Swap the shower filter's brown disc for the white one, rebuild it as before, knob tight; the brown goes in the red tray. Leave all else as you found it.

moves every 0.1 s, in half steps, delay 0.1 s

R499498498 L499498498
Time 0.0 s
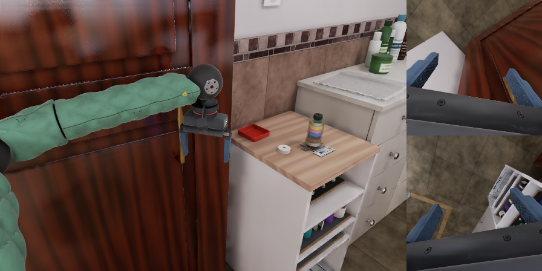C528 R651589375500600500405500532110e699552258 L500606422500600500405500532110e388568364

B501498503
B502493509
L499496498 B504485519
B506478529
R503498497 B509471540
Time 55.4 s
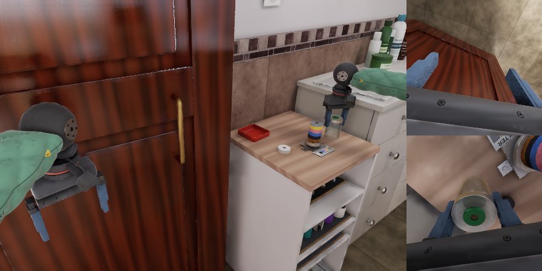C528 R635632519500600499401500485057e726583431 L433606360500600500424500435110e425568235

hold
R499498498
hold
hold
R501498497500500500514
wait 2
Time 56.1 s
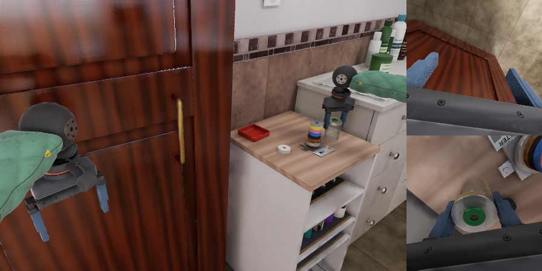C528 R635633520500600500401500485060e726583431 L433606360500600500424500435110e425568235

hold
R499488496
R499474496
R499452496
R501428497
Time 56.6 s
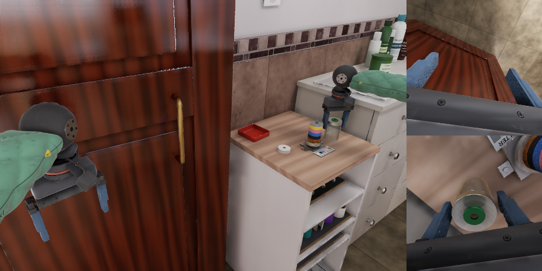C528 R635631519500600499401500485071e726583431 L433606360500600500424500435110e425568235

R493414494
R481422486502502499500
R461440472502506499500e473470513
R439458460500514500500
R424472449500518500500
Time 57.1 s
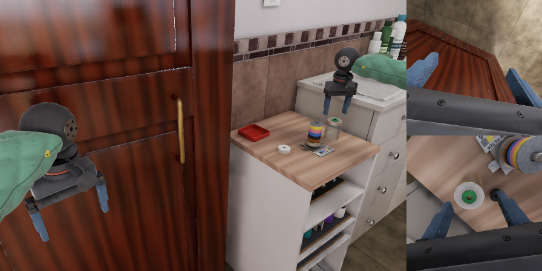C528 R629614516500600500401500488071e722577433 L433606360500600500424500435110e425568235

R418484446500518500500
R424496449500516500500
R441514461498512501500
R466540475498508501500e475498514
R481568486e485508510
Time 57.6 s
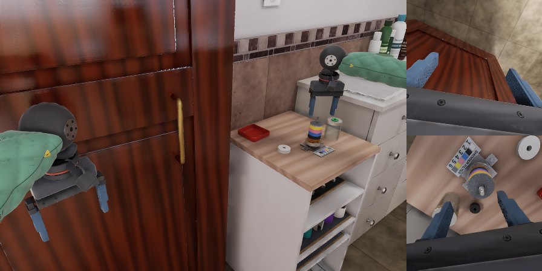C528 R612613506500600500400500501071e717575436 L433606360500600500424500435110e425568235

R493576492e490514508
R499570496e492516507
R500556496e490514508
R500536496e491506506
R501520497e490504506
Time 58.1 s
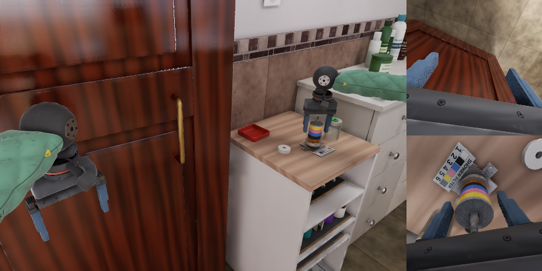C528 R610630504500600500400500502071e717578436 L433606360500600500424500435110e425568235

hold
hold
hold
R501496497500500500474
hold
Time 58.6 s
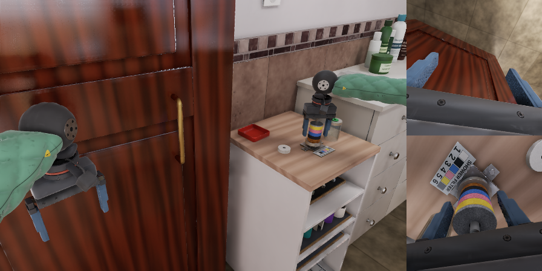C528 R610634504500600500400500502070e717579436 L433606360500600500424500435110e425568235

hold
hold
R499494498502500499496
R499484498
R499472496
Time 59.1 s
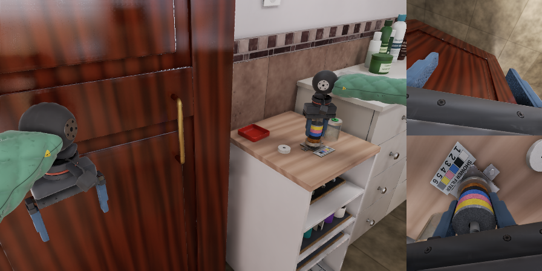C528 R610633504500600500400500502048e717579436 L433606360500600500424500435110e425568235

R500452496
R501438497
R501428497
R499428498
R499430496e483474505
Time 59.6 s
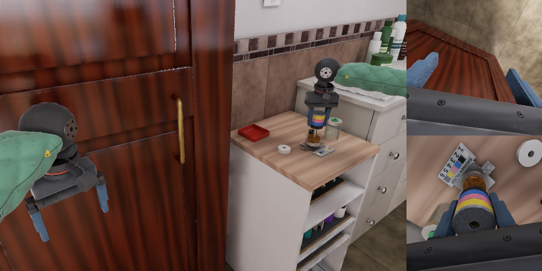C528 R610619504500600500400500502048e717576436 L433606360500600500424500435110e425568235

R499434496e481472506
R499444498
R501460497
R501476497
hold
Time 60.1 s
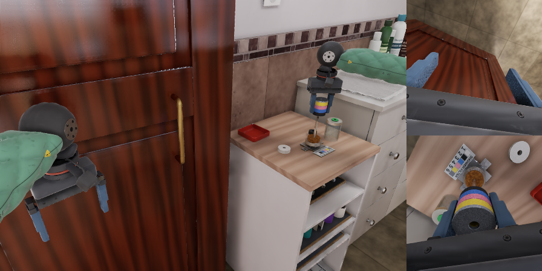C528 R610608504500600500400500502048e715572436 L433606360500600500424500435110e425568235

R499496496
hold
hold
hold
R494496507500502500500
R485498521500506500500
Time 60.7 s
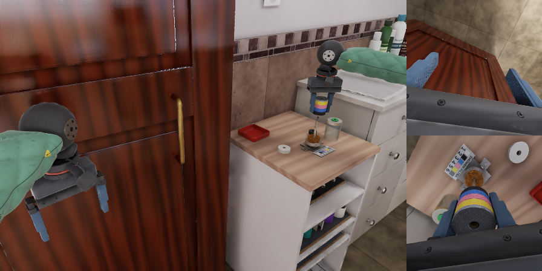C528 R610607504500600500400500502048e715572436 L433606360500600500424500435110e425568235

R468502545500512500500
R456506563500516500500e423476533
R450512569500520500500e415476534
R453518566503520501500e419482530
R467536547503514501500
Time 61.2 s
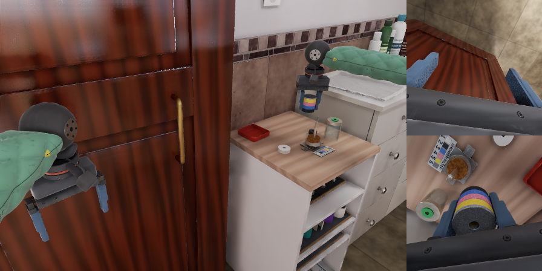C528 R602610516500600499401500513048e703568441 L433606360500600500424500435110e425568235

R480556530
R492578512
R499594503
R502598499
R499588498e485526510
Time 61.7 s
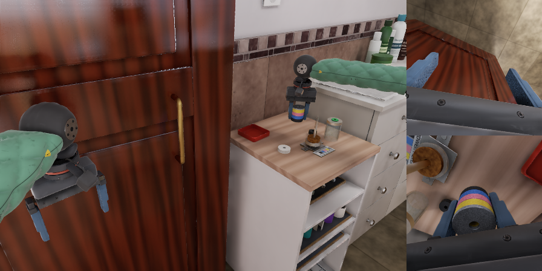C528 R597629524500600500402500519048e697574445 L433606360500600500424500435110e425568235

R499568496e484516509
R500544496
R500524496
R501514497500502500500
hold
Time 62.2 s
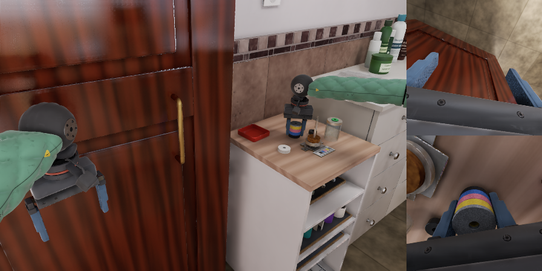C528 R597643524500600500402500519048e697577446 L433606360500600500424500435110e425568234

R499498498
hold
hold
R501498497500500500521
hold
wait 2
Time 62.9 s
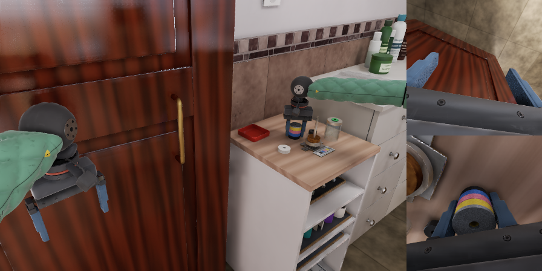C528 R597644524500600500402500520061e696577446 L433606360500600500424500435110e425568235

hold
R499486498
R499472498
R499446496
R500420496
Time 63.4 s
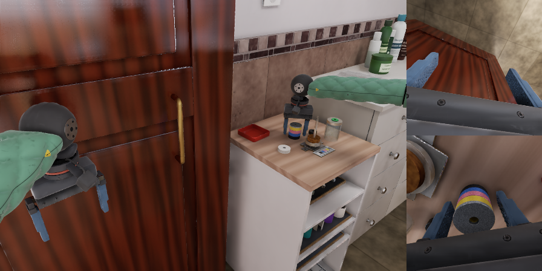C528 R597640524500600500402500520069e697576446 L433606360500600500424500435110e425568235

R501400497e481468501
R501388497
R501400493
R506414487497500499500
R514442475490504502500
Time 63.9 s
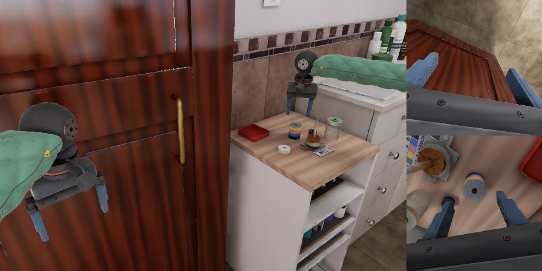C528 R597618524500600500402500520069e696570444 L433606360500600500424500435110e425568235

R524462463480508504500
R534484450473512507500e516506496
R538490440469514508500
R538496438467516509500
R533502442467516509500
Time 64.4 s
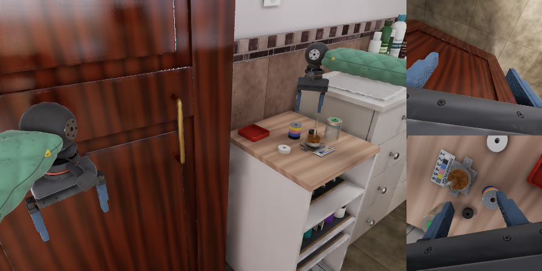C528 R605612511493597477405500530069e705571441 L433606360500600500424500435110e425568235

R526516453473512508500
R523532465483508507500
R513556478493504503500
R506580487e500522504
R501588493e492518507
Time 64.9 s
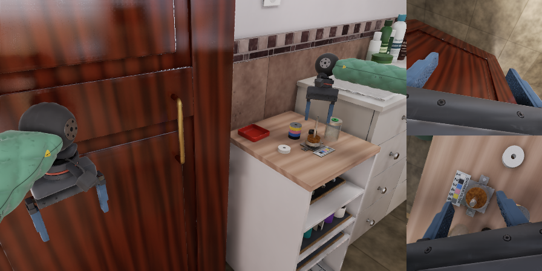C528 R609624504486593465407500536069e712578439 L433606360500600500424500435110e425568235

R501572497e488516509
R501550497e487514510
R501534497e488506507
R501516497e488504507
R499504498
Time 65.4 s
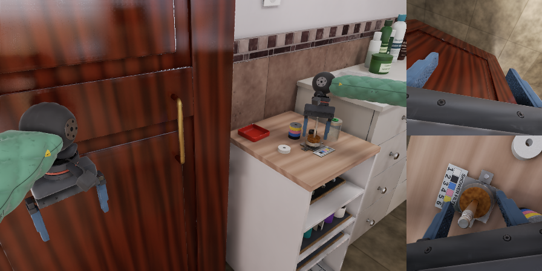C528 R610637504486593465407500536069e713581439 L433606360500600500424500435110e425568235

hold
hold
R499494498500500500468
hold
hold
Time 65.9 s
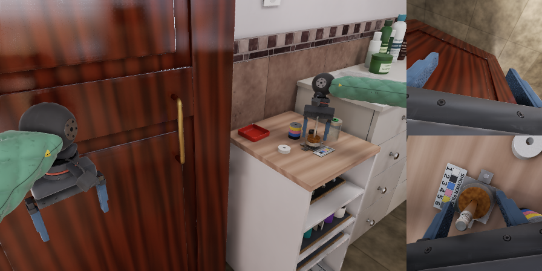C528 R610637504487593465407500536054e713581439 L433606360500600500424500435110e425568235

R500496496
hold
R500486496
R501472497
R501442497
R500412496
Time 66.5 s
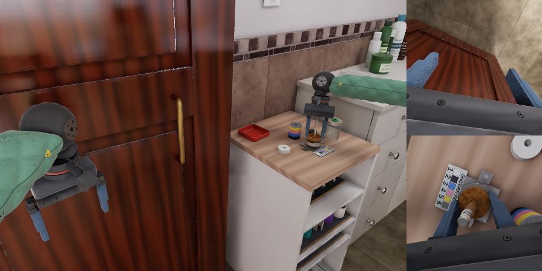C528 R610635504487593465407500536047e713581439 L433606360500600500424500435110e425568235

R500390496e479468506
R499380496e476462505
R497380499e473464507
R494390500e464468512
R484422504498502501500e462472513
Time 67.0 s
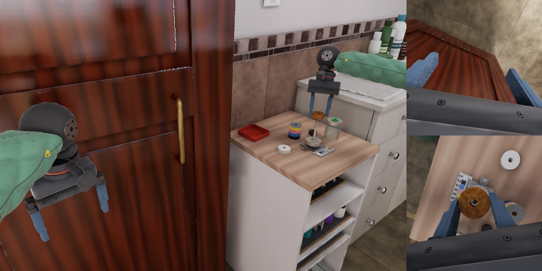C528 R609606504486593466407500537047e711573439 L433606360500600500424500435110e425568234

R473468508500508500500e459480516
R454506518499516498500e450486520
R431532527500524500500e438492527
R415544534500530500500
R407550537500532500500
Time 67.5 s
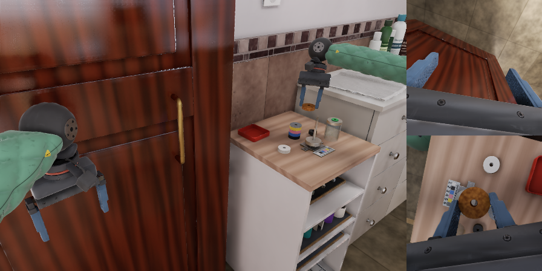C528 R596607510481593467414501551047e700570443 L433606360500600500424500435110e425568235

R407552537502532499500
R408552539503532501500e413504530
R408552539503532501500e413506526
R406552540501532502500e405510527
R407554537501532502500e403518528
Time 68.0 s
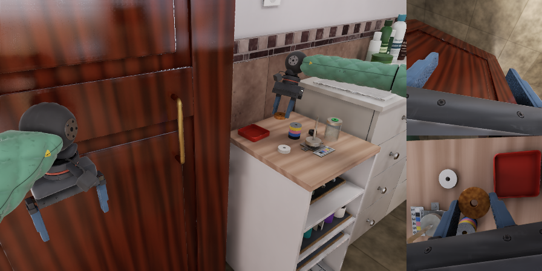C528 R575620519474593473429501570047e685570448 L433606360500600500424500435110e425568235

R408552539503532501500e402518524
R419550534502528499500e406516518
R433542527502524499500e420522515
R457534517503516501500e442524512
R478530509e460520507
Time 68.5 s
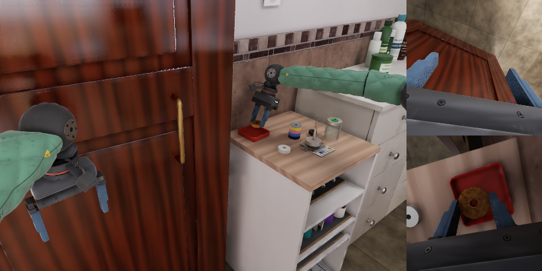C528 R554634529468593480448500585047e665574453 L433606360500600500424500435110e425568235

R493518503
R499506498
hold
hold
R502506499
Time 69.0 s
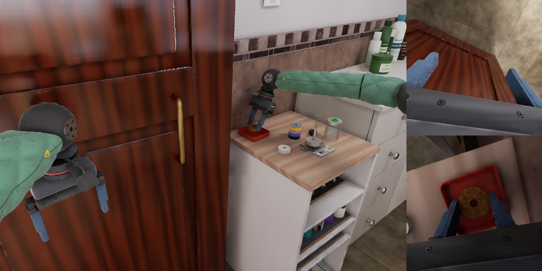C528 R553637529468593481449500586047e664575453 L433606360500600500424500435110e425568234

R502518499
R504526499
R502526499500502500500
R501520497
R501512497500500500500
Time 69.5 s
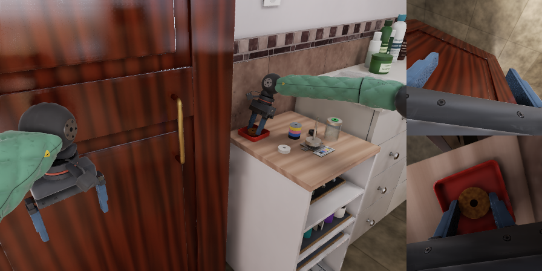C528 R553643530468593481449500586047e664578454 L433606360500600500424500435110e425568234

R501504497
R501502497
hold
hold
R501498497
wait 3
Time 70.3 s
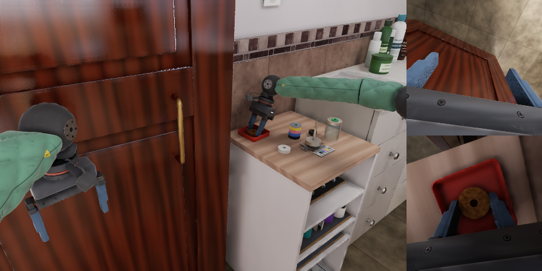C528 R553643529468593481449500586047e664578454 L433606360500600500424500435110e425568235

R501496497
hold
hold
hold
R501496497500500500514
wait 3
R499494498
R499484498
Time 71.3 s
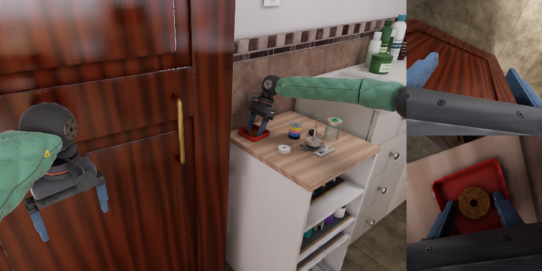C528 R553643529468593481449500586061e664578454 L433606360500600500424500435110e425568234

R500468496
R506448489
R515438479500498500500
R531450460500490500500
R543474440500482500500e544494491
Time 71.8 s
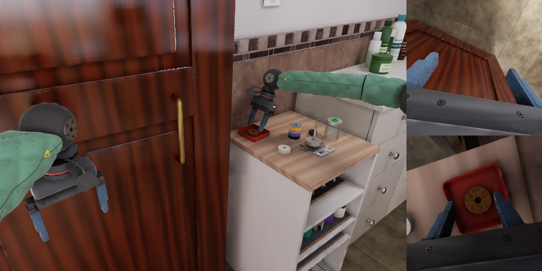C528 R555634527468593480448500585061e670574452 L433606360500600500424500435110e425568234

R558494423500478500500e564500487
R568502411500476500500e576506485
R574508406500474500500e580516483
R571508407499476498500e572516482
R559508421497478499500e556516484
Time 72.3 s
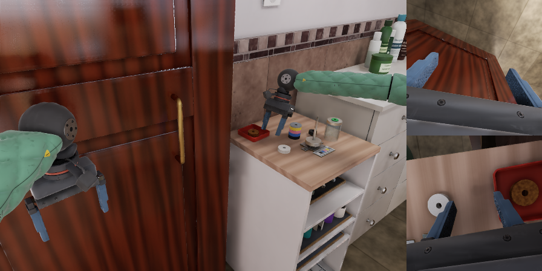C528 R569633509472593476434499575061e688574448 L433606360500600500424500435110e425568234

R545510439498482501500
R525518464
R512520482
R503514492
hold
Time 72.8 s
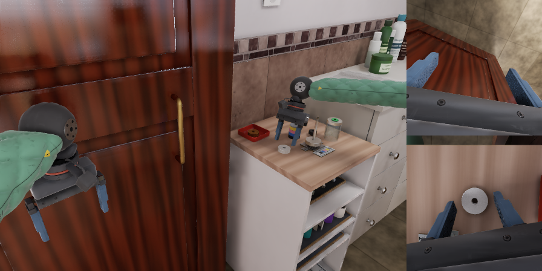C528 R578638496475593472425500566061e700578444 L433606360500600500424500435110e425568235

hold
hold
hold
R499508498500500500508
R499522496
R499528496
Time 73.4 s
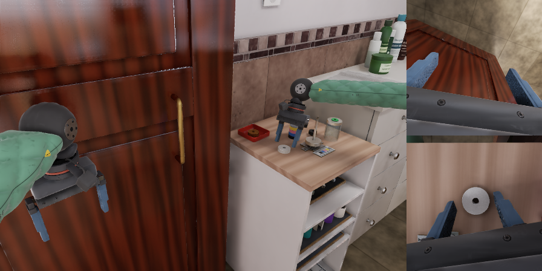C528 R579640496475593472425500566061e700579445 L433606360500600500424500435110e425568235

R499522498
R501510497
R501502497
hold
hold
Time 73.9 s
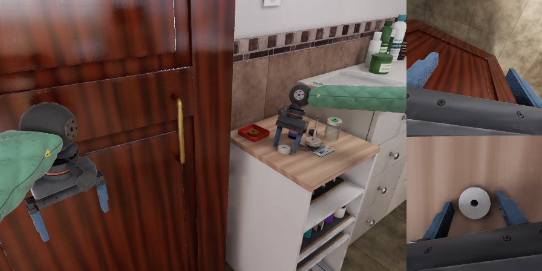C528 R578645496475592472425500566069e700580445 L433606360500600500424500435110e425568235

hold
hold
R501496497501500497476
hold
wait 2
R499488498
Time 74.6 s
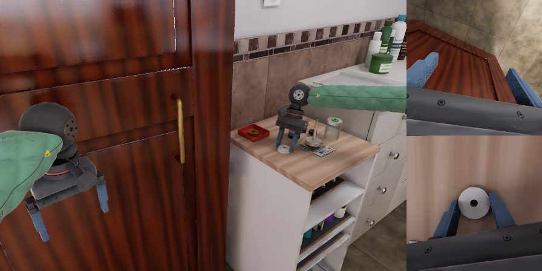C528 R579644496476593472425500566047e700580445 L433606360500600500424500435110e425568235

R499476498
R499454496e483484505
R500426496e486474501
R501404497e484472502
R504396499e484474502
